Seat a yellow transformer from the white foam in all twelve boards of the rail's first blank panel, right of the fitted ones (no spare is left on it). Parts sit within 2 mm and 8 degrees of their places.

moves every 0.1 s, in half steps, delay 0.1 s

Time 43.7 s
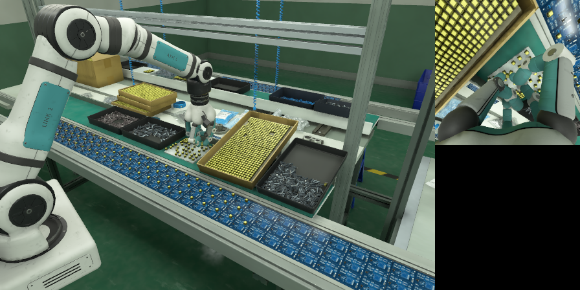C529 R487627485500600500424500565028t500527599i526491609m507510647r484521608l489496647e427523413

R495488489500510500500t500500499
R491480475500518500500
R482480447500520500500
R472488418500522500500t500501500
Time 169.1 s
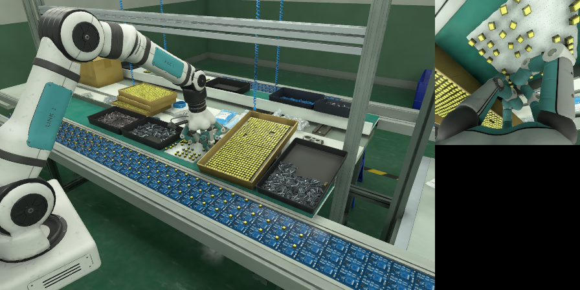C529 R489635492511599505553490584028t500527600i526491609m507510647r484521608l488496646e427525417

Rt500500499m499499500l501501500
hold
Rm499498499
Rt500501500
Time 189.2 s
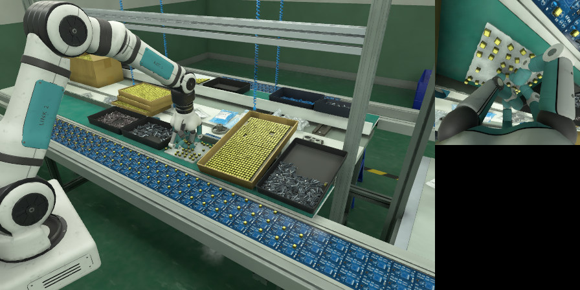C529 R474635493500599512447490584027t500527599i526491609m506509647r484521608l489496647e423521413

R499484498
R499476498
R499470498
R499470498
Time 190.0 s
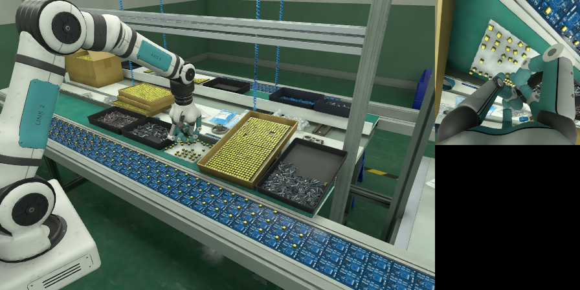C529 R474627493500599512447490584027t500527599i526491609m506509647r484521608l489496647e421520411

hold
hold
hold
R499490490502504499500
R502482477501508498500
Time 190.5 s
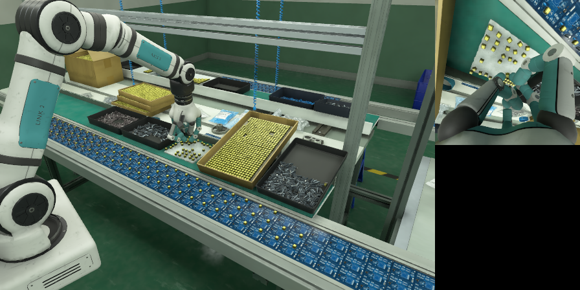C529 R474627493500599512447490584027t500527599i526491609m506509647r484521608l489496647e421520411

R505480449500510500500
R506486422500512500500
R509494400500512500500
R511496394500512500500
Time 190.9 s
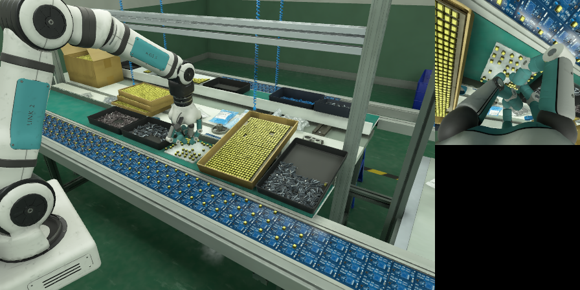C529 R475624481502599513454490588027t500527599i526491609m506509647r484521608l489496647e418516404

R520498395500512500500
R529500397498512501500
R542500402498512501500
R554500407498512501500
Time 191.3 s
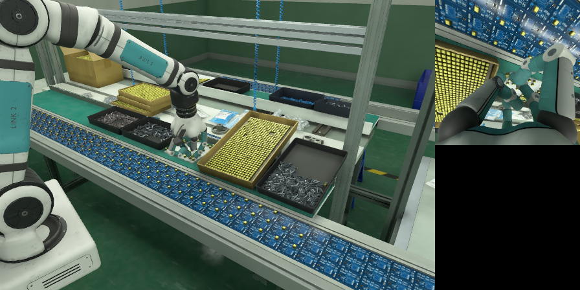C529 R481624459502599512462489592027t500527599i526491609m506509647r484521608l489496647e414512392

R564500415499510498500
R572502419499510498500
R578502426498512501500
R583502431498512501500
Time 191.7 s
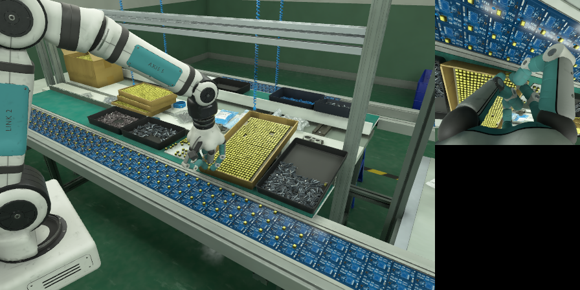C529 R495625442503599512469489595027t500527599i526491609m506509647r484521608l489496647e416512388

R584504433498512499500
R581502431499512498500
R581502431499512498500
R582502433499512498500
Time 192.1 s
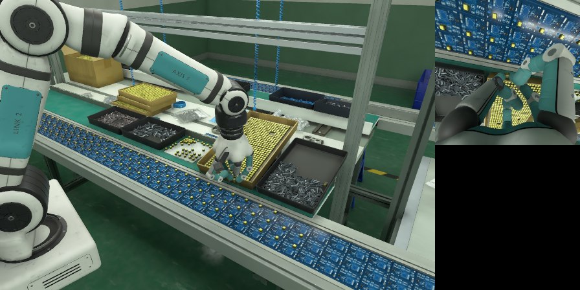C529 R513625428504599512478489597027t500527599i526491609m506509647r484521608l489496647e426514388

R582502433500512500500
R584502433500512500500
R582506433499512498500
R580510434499512498500
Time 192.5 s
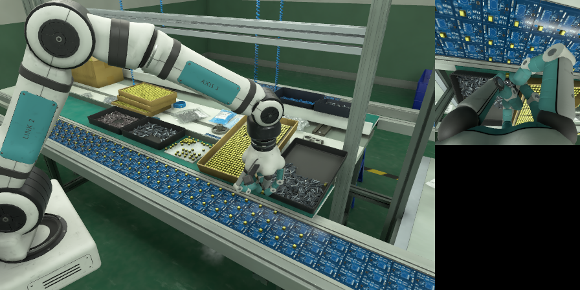C529 R532626414505599511486489598027t500527599i526491609m506509647r484521608l489496647e437519386

R571518440499512498500
R560530451499510498500
R534534472499508498500
R510532489499508498500
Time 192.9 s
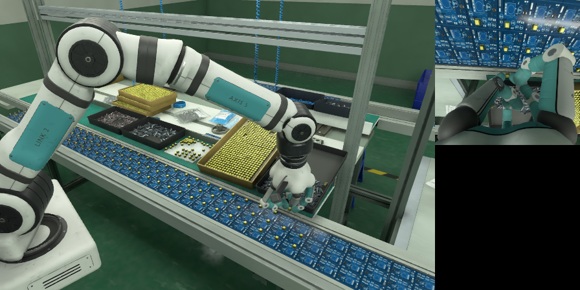C529 R546632402506599511494489599027t500527599i526491609m506509647r484521608l488496647e449527383

R498524499
R496518501
R498512501
R498506501
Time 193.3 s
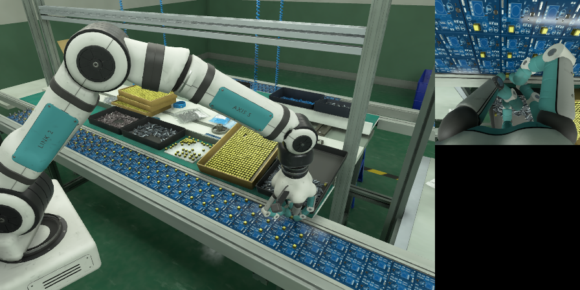C529 R546637402507599511497490599027t500527599i526491609m506509647r484521608l489496647e452529383

hold
hold
hold
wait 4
R498500501
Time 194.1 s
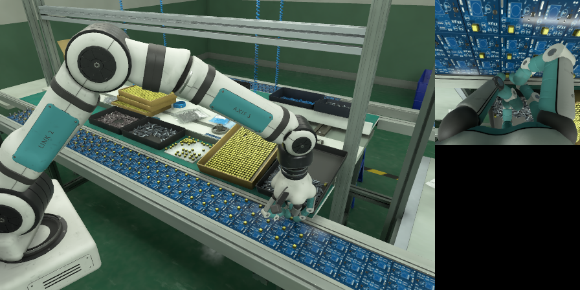C529 R547637402507599511497490599027t500527599i526491609m506509647r484521608l489496647e452529383

hold
R498498501
hold
hold
hold
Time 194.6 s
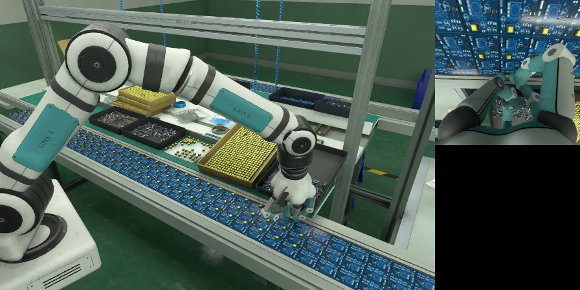C529 R546638402507599511497490599027t500527599i526491609m506509647r484521608l489496647e452529383

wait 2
R498498499500498500500
R498498499500496500500
R498498499500496500500
hold
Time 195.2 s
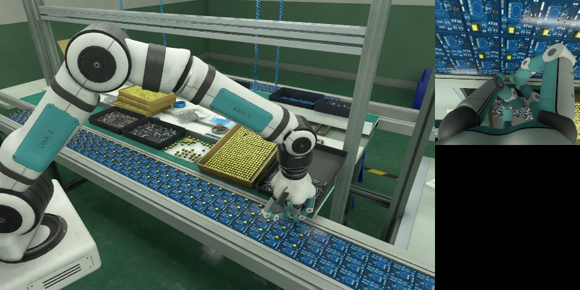C529 R546638402507599511495490599027t500527599i526491609m506509647r484521608l489496647e452529383

hold
hold
hold
R500498500500502500500
R500498500500504500500
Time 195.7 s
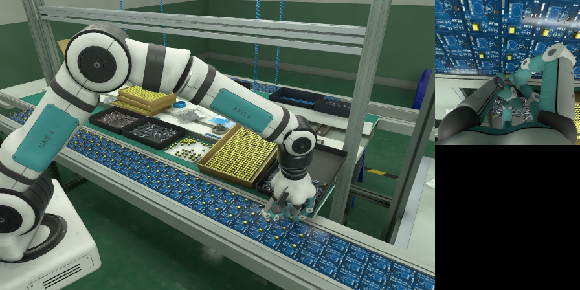C529 R546638402507599511494490599027t500527599i526491609m506509647r484521608l489496647e452529383

R498500501500504500500
hold
hold
hold
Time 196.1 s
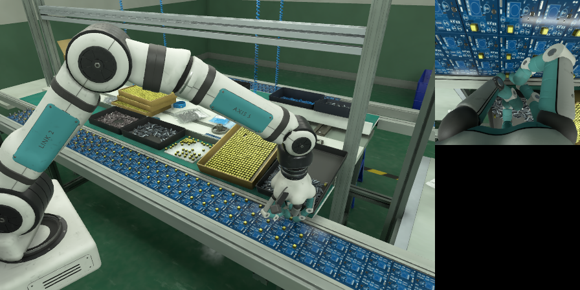C529 R546638402507599510497490599027t500527599i526491609m506509647r484521608l488496647e452529383

hold
hold
hold
hold
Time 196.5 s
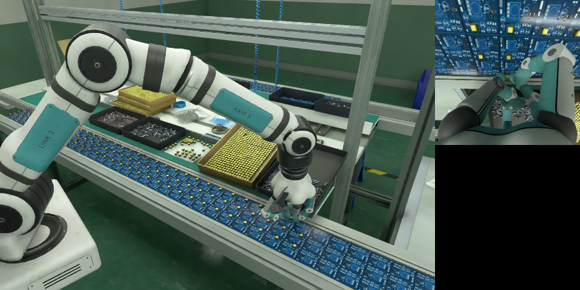C529 R546638402507599510497490599027t500527599i526491609m506509647r484521608l488496647e452529383

Rm500501500l499500500
hold
hold
Rm501500500
Rt500500499m501500500
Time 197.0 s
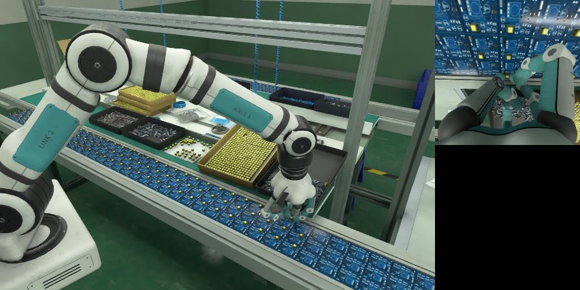C529 R546638402507599510497490599028t500527599i526491609m507510647r484521608l488496648e452529383

hold
Rt500501500m500501500
Rm500501500
hold
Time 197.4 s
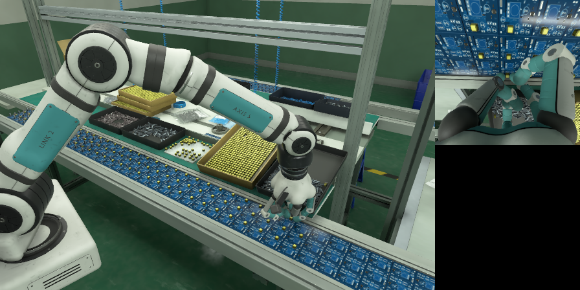C529 R546638402507599510497490599029t500528599i526491609m507510647r484521608l488496647e452529383

Rt500499501
Rt500499501m501500500
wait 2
R499498498500498500500m500501500
R498498499500496500500t500500499m500501500
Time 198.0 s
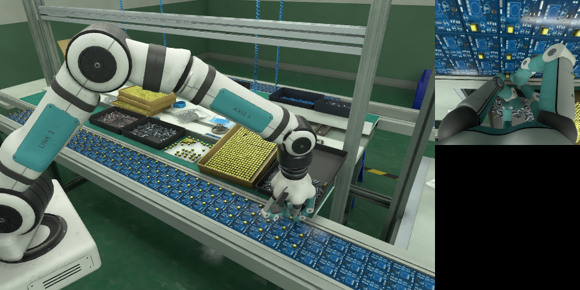C529 R546638402507599510497490599029t500527600i526491609m508511647r484521608l488496647e452529383

R498498499500496500500
Rt500501499
Rt500501500
hold
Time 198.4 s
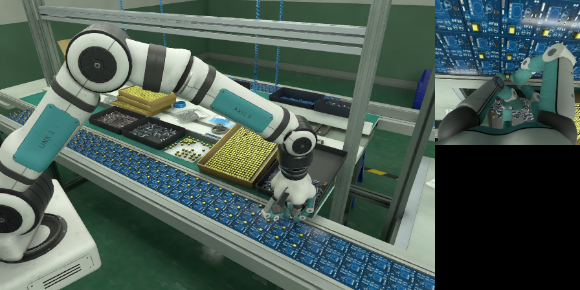C529 R546638402506599511494490599030t500528599i526491609m508511647r484521608l488496647e452529383

Rt500499501
Rt500499501
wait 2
R498500499500498500500
R498500499500496500500t500500499
hold
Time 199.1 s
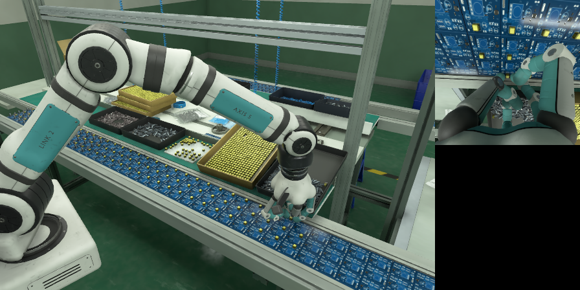C529 R546638402506599511493490599029t500527600i526491609m508511647r484521608l488496647e452529383

R500498500500498500500t500501499
Rt500501500
hold
Rt500499501
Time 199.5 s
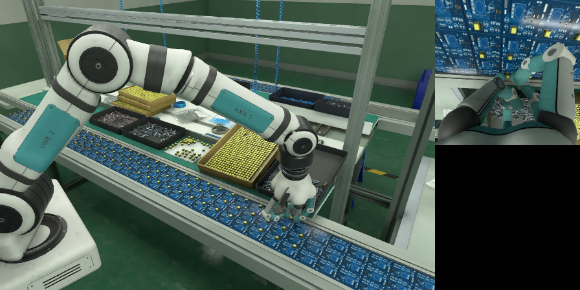C529 R546638402506599511492490599029t500527600i526491609m508511647r484521608l488496647e453529383

Rt500499501
hold
hold
Rt500501500
hold
hold
Rm499498500l501500499
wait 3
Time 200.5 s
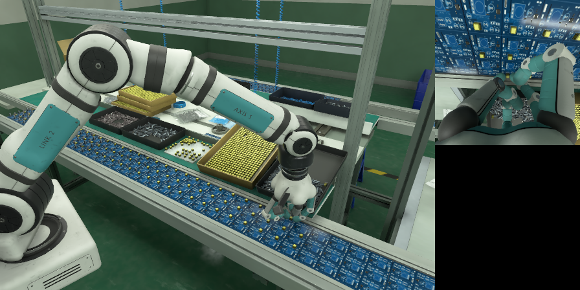C529 R546638402506599511492490599029t500528600i526491609m507510647r484521608l489497647e453529383

hold
hold
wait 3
R498498499499510498500
R496498499499518498500
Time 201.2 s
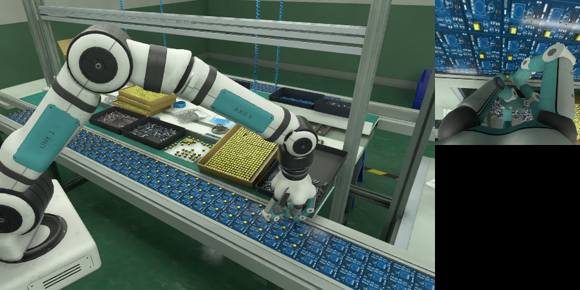C529 R546638402506599511492490599029t500528600i526491609m507510647r484521608l489496647e453529383

R498496501500514500500m500500499
hold
hold
hold
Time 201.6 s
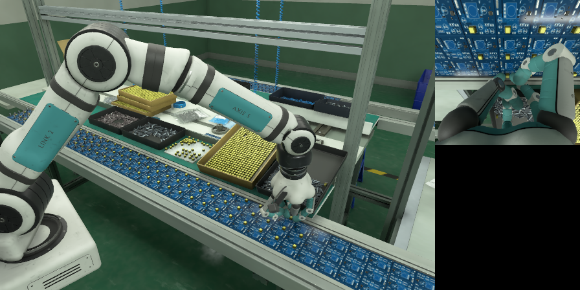C529 R546638402507599510501490599029t500528600i526491609m507510647r484521608l488496647e452529383

R498498499
hold
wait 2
Rm501502500l498499500
hold
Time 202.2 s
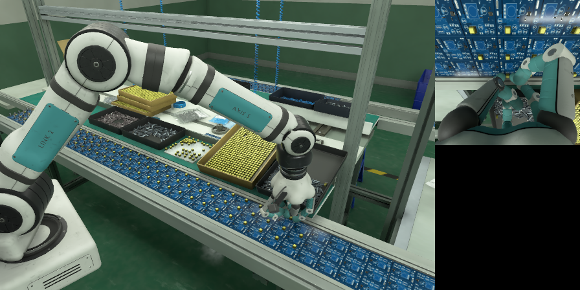C529 R546638402507599510501490600029t500528600i526491609m507510646r484521608l489496647e452529383

hold
hold
hold
hold
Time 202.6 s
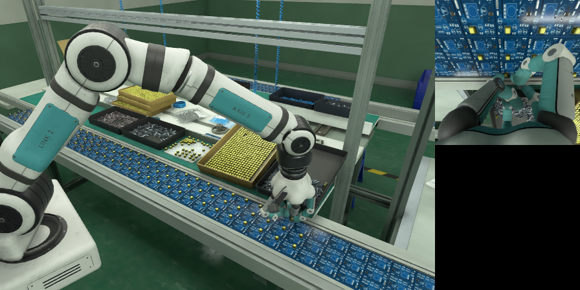C529 R546638402507599510501490600030t500528600i526491609m508512646r484521608l487496647e452529383

hold
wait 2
R503498497
R507498494
R504498493
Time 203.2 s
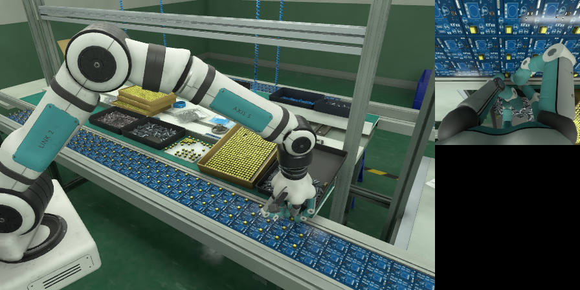C529 R547638402507599510501490600030t500528600i526491609m508512646r484521608l487496647e452529383

R501498496
R499498498
hold
hold
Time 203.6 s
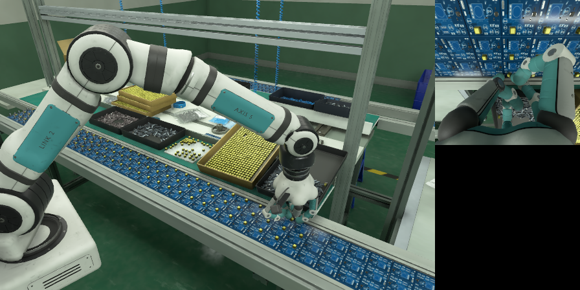C529 R547638401507599510501490599030t500528600i526491609m508512646r484521608l487496647e453529383

R498498501
R493498504
R489498507
hold
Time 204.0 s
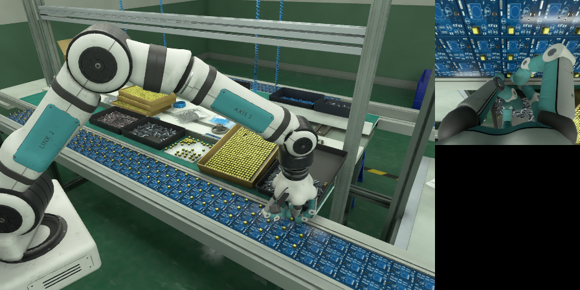C529 R547638402507599510501490600030t500528600i526491609m508512646r484521608l487496647e452529383

R496498501
hold
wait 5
R500484500
R496468501
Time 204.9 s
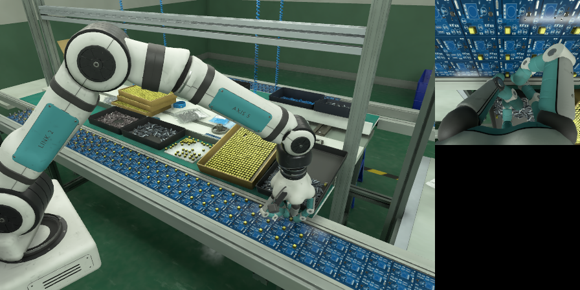C529 R546638402507599510501490600030t500528600i526491609m508512646r484521608l487496647e452529383

R479452514500502500500
R459448532
R437460550500504500500
R423476562
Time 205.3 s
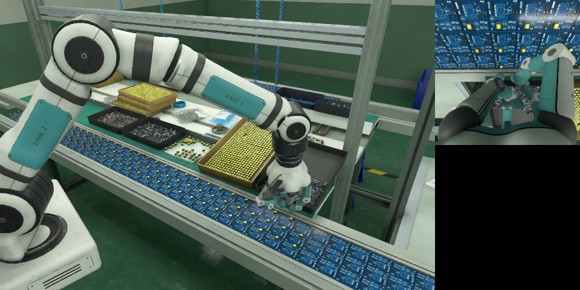C529 R542629405507599510502490599030t500528600i526491609m508512646r484521608l487496647e446524384

R416486566500502500500
R414492566500504500500
R414494566
R414494566501502502500
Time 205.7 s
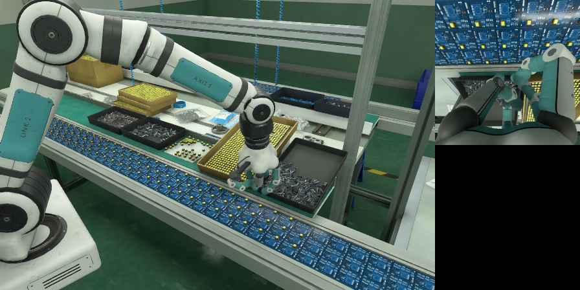C529 R525626419508599509505490599030t500528600i526491609m508512646r484521608l487495647e433517387

R416494566501502502500
R416496566501504502500
R416496566502504499500
R416494566502504499500
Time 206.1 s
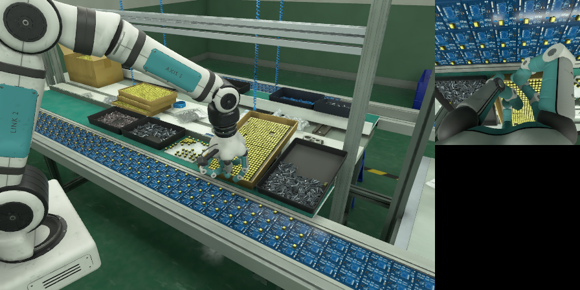C529 R506625433508599509507491599030t500528600i526491609m508512646r484521608l487495647e421513388

R416494567
R422496572501502502500
R430496578501502502500
R440496586501504502500
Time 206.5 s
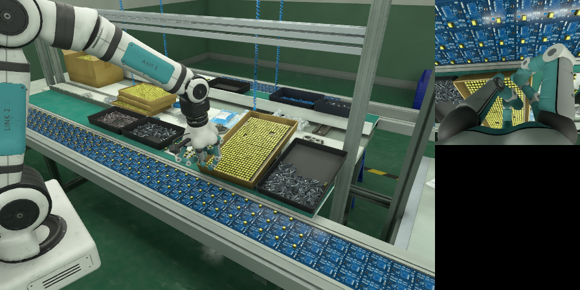C529 R489625447509599509509491599030t500528600i526491609m508512646r484521608l487495647e413511389

R454496593
R468496597502502501500
R483498602502504501500
R494502603
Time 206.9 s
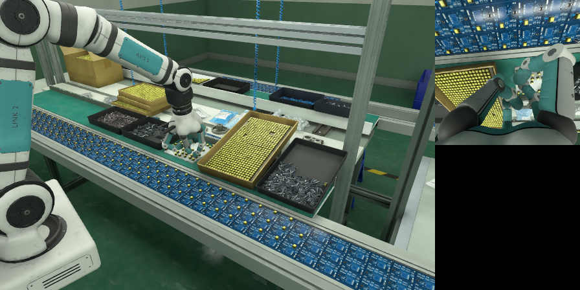C529 R478624467509599508512491599030t500528600i526491609m508512646r484521608l487495647e413512395

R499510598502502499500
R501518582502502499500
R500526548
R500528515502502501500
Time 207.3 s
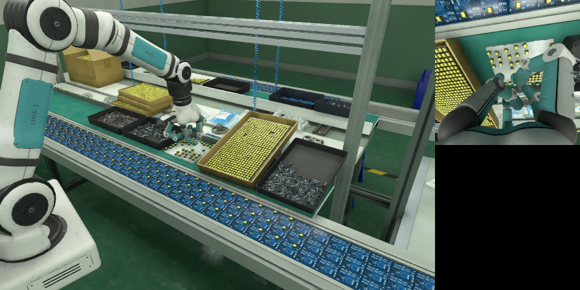C529 R477626488509599508514491599030t500528600i526491609m508512646r484521608l487495647e419518408

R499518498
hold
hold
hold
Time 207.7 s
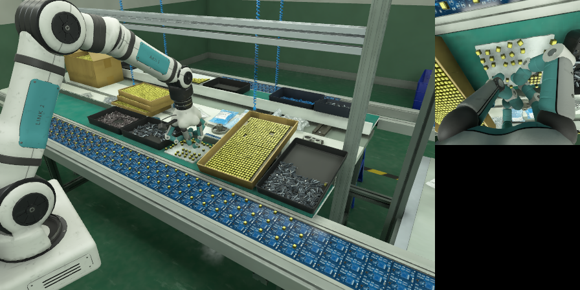C529 R477631490508599508515490598030t500528600i526491609m508512646r484521608l487495647e421520411

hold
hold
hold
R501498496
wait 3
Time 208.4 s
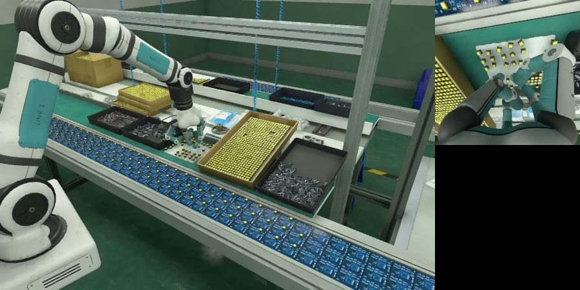C529 R477631490508599509515490598030t500528600i526491609m508512646r484521608l487495647e421520411

hold
hold
hold
R505498503500502500500
R511498510500504500500
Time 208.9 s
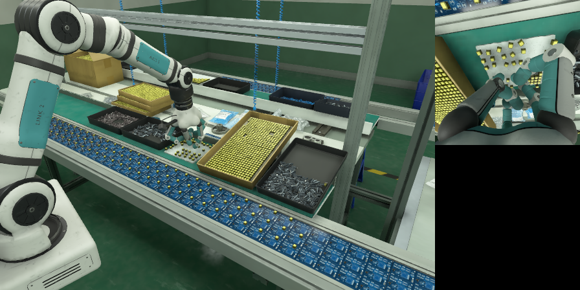C529 R477631490508599509515490598030t500528600i526491609m508512646r484521608l487495647e421520411

R519498516500504500500
R522496521500504500500
R519498518500504500500
R514498513
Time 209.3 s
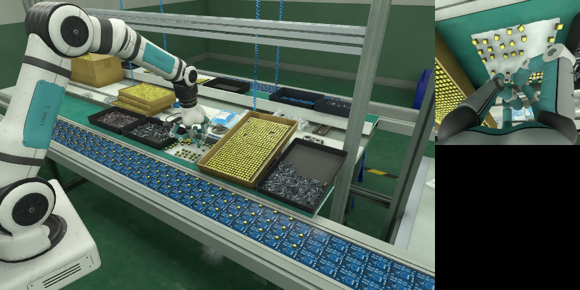C529 R481631494508599508518491598030t500528600i526491609m508512646r484521608l487495647e423522414

R507498504502502499500
hold
hold
hold
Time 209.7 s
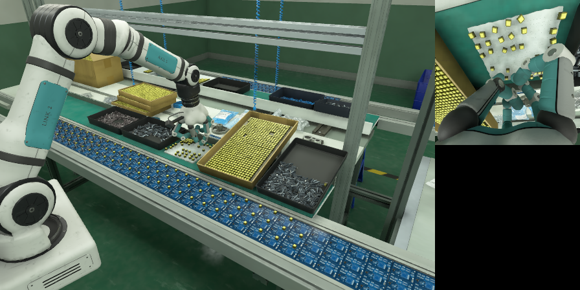C529 R482631496509599508519490598030t500528600i526491609m508512646r484521608l487495647e424523415

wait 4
R499502498
R498508499
R498512499t500499501
R499514498
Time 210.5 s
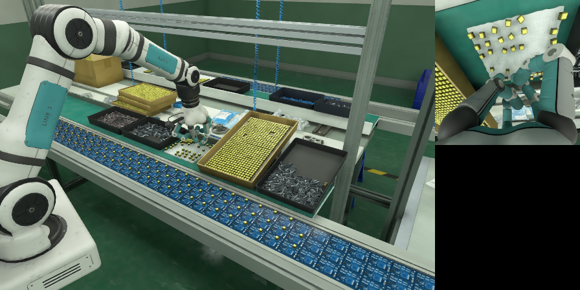C529 R482632496509599509519490598030t500528600i526491609m508512646r484521608l487495647e424523416

R499512498
R499508496
Rt500500499
hold
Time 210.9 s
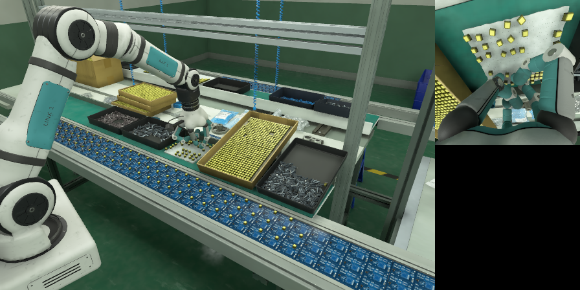C529 R482634496509599508519490598030t500527601i526491609m508512646r484521608l487495647e425524417

hold
Rt500501499
Rt500501500
hold
Rt500499501
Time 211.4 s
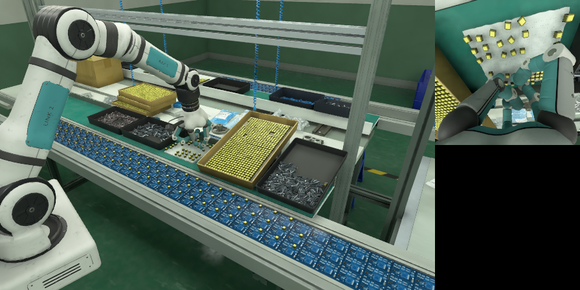C529 R482635496509599509519490598030t500527600i526491609m508512646r484521608l487495647e425524417

hold
Rt500499501m499499500l501500500
Rt500499500
Rt500500499
Rl501501500
Rt500501498m499499500
Rt500501499
Rt500501500l501500500
Rm500499500l501500500
Rt500499501m500499500
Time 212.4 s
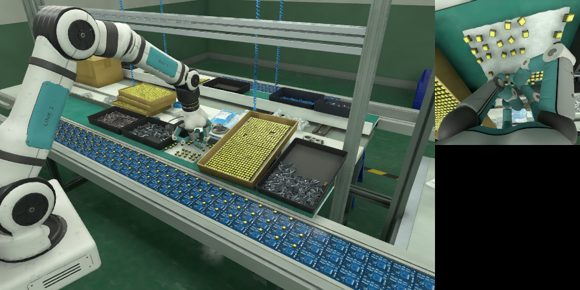C529 R482635496509599509519490598029t500528599i526491609m507510646r484521608l488496647e425524417

Rt500499501
Rm499499500l501500500
hold
Rt500500499
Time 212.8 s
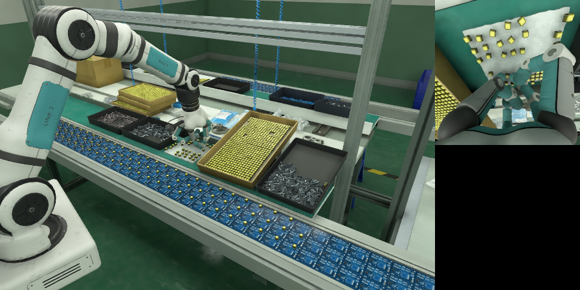C529 R482635496509599509519490598028t500527600i526491609m507509647r484521608l488496647e425524417

Rm500501500l500500499
Rl499500500
hold
Rt500501501
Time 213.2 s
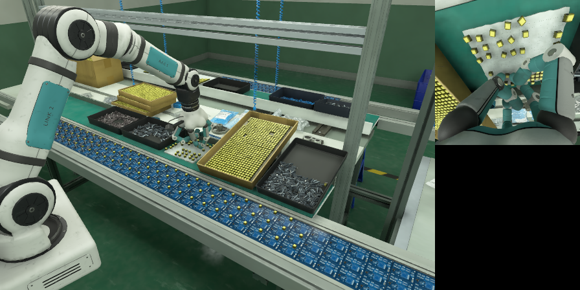C529 R482634496509599509519490598028t500527599i526491609m507510647r484521608l488496646e425524417

Rt500501500
Rt500499500l501500500
Rt500499501
Rt500499501
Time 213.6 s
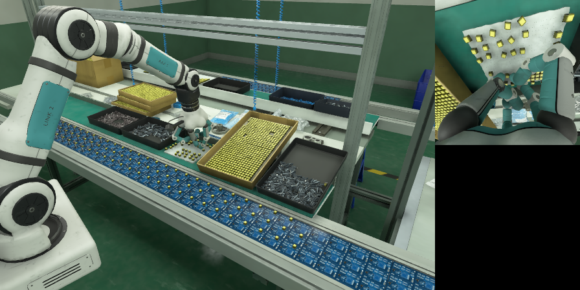C529 R482635496509599508519490598028t500527599i526491609m507510647r484521608l488496647e425524417

Rt500500499
Rt500500499
Rt500500499
Rt500501499
Rt500501500
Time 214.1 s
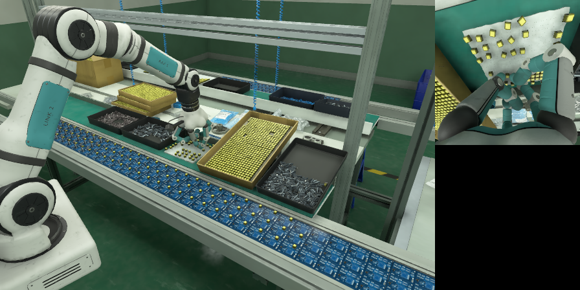C529 R482635496509599509519490598028t500527599i526491609m507510647r484521608l489496647e425524417

Rt500501501
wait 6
Rt500499501
hold
Rt500499500
